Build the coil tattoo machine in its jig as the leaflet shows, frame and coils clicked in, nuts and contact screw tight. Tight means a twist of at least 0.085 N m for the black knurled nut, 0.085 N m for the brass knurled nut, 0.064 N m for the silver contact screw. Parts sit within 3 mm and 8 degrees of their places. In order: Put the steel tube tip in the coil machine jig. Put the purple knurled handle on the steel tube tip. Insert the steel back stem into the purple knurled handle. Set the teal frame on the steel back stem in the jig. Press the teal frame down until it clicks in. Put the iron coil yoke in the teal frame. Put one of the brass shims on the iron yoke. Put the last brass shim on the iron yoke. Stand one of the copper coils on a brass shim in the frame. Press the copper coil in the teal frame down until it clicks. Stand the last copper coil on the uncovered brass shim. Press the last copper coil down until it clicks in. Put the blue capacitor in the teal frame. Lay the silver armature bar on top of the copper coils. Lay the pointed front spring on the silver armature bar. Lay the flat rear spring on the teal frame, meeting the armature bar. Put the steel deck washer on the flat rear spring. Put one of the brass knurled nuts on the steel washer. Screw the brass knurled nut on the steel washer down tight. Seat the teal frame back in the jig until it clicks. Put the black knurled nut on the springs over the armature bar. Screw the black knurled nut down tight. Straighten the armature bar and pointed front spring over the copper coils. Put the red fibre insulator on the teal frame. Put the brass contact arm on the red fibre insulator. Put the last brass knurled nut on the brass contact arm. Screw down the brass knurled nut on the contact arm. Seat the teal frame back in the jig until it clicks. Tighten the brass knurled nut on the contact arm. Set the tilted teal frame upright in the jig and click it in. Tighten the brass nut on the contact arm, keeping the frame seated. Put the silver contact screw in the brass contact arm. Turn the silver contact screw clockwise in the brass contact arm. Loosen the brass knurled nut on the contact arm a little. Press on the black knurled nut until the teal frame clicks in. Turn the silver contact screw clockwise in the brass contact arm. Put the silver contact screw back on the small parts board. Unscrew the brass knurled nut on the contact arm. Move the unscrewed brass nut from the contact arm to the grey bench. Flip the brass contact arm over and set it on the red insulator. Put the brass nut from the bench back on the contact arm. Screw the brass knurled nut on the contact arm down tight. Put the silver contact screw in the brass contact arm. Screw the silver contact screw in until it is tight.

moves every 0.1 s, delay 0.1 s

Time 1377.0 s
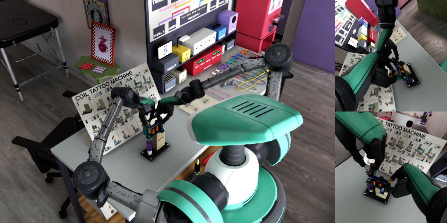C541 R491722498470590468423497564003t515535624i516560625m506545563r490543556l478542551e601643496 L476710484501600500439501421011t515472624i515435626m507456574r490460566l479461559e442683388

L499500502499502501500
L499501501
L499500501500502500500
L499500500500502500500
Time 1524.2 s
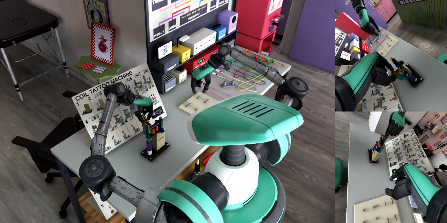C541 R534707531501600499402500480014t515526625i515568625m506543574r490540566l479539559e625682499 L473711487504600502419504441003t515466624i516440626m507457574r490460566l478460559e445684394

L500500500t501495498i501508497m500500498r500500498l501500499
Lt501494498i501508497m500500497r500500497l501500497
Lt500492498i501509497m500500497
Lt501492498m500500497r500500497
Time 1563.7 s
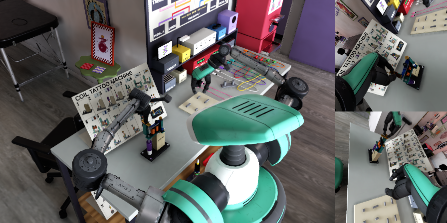C541 R534707531501600499402500480014t515526625i515568625m506543574r490540566l479539559e625682499 L474711487500600499520499402001t515465624i516441626m507456566r491460559l479460553e444666385

L500500500500440500500
L500500500500444501500t501494498i501507498m500499499
L500501500500463501500t500498499i500502499m500499500
Lt501500500i500499500m500500501
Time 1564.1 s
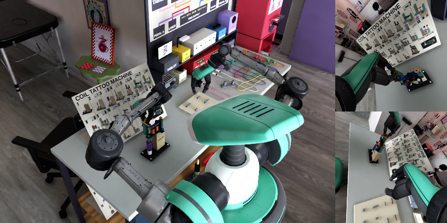C541 R534707531501600499402500480014t515526625i515568625m506543574r490540566l479539559e625682499 L474711487500600500584500446002t514465624i516441626m507456564r491460558l479459552e454658397

L500500499t501501500i500498500
Lt501501500i500498500
Lt501502500i500497500
Lt500503500i499497500
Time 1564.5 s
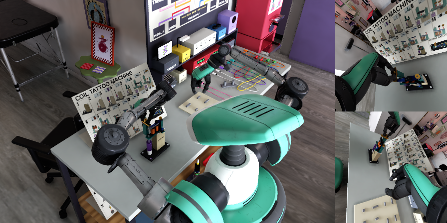C541 R534707531501600499402500480014t515526625i515568625m506543574r490540566l479539559e625682499 L473711487500600500590500457004t514467624i516439626m507456565r491460558l479459552e457657400

Lm500500501r500500502l500501501
L500500500500503500500t500502500m500500502r500502503l501502503
L500500499500522500500r500500506l500501505e488500484
L500500499500544499500t501500500i500501500m500502505r499500504
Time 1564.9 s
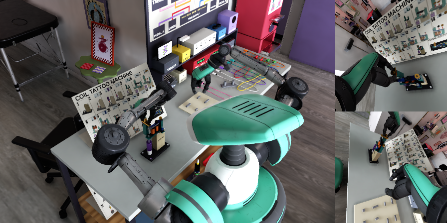C541 R534707531501600499402500480014t515526625i515568625m506543574r490540566l479539559e625682499 L474711487500600500590500456009t514470624i515436626m507456566r491460559l479460553e456657400

L499499499500556499500l500501503
L499499499500559500500m499502504r500500502l500500502e472521465
L499499499501558500500m499500502r500500502
L500499500501556499500m499499502r500500502l500500502
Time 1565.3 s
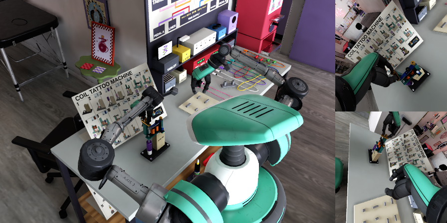C541 R534707531501600499402500480014t515526625i515568625m506543574r490540566l479539559e625683499 L474711487500600498533499406007t515470624i515437626m507459571r490460564l479461558e444665386

L499499501501554499500
L499499501501554499500e496529506
L499499500501555499500m500499502
L500500500500557499500
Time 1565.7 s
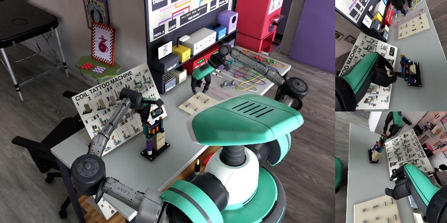C541 R534707531501600499402500480014t515526625i515568625m506543574r490540566l479539559e625683499 L474711487499600499468499405008t515470624i515437626m506458573r490460566l478461559e442674385

L500501500500545499500
L501500500501524499500
hold
Lt500499500i500502500
